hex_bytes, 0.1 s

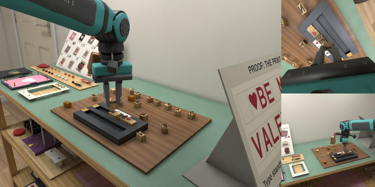R -78 262 588, 1 100 0, -93 1 -37, 23. Camera 351, 1 37 93, 100 -3 0

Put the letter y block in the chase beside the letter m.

7AD7F18428057FE71CFFF
